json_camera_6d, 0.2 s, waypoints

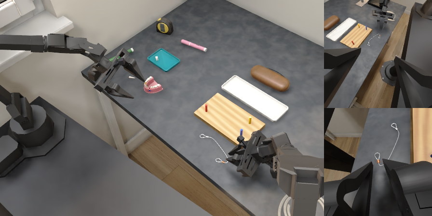R 220 157 1213, -53 25 81, 45 -73 52, 20. L -81 -62 1161, 76 59 25, -46 78 -43, 66. Camera 1100, -11 -63 -77
{"right": {"position": [0.220, 0.157, 1.213], "rotation": [-0.718, -0.640, -0.275, 0.451, -0.728, 0.517], "gripper": 0.020}, "left": {"position": [-0.081, -0.062, 1.161], "rotation": [0.451, -0.210, -0.868, -0.460, 0.778, -0.427], "gripper": 0.066}}

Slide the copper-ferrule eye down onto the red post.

{"right": {"position": [0.212, 0.167, 1.226], "rotation": [-0.737, -0.630, -0.244, 0.452, -0.728, 0.515], "gripper": 0.020}, "left": {"position": [-0.081, -0.062, 1.162], "rotation": [0.453, -0.210, -0.867, -0.460, 0.778, -0.428], "gripper": 0.066}}
